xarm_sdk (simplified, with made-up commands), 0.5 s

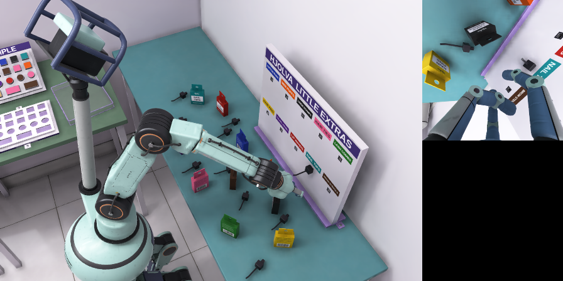R 523 -227 1008, 52 6 -85, 85 9 53, 40, tips 0 28 102, 25 14 147, -24 14 146. Base. Camera -35 -839 2231, 26 59 -76, 91 -42 -2
arm.set_servo_cartesian([522.6, -226.9, 1008.4, 148.2, -0.3, 96.3])
arm.set_gripper_position(241)
arm.move_thumb(0.0, 28.1, 102.1)
arm.move_index(24.6, 14.2, 146.5)
arm.move_middle(-24.0, 14.5, 146.4)
base.move(0.0, 0.0, 0.0)

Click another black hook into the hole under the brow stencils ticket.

arm.set_servo_cartesian([411.8, -305.0, 964.5, 156.9, -0.4, 103.2])
arm.set_gripper_position(244)
arm.move_thumb(0.0, 28.0, 101.4)
arm.move_index(24.6, 14.3, 146.5)
arm.move_middle(-24.1, 14.6, 146.3)
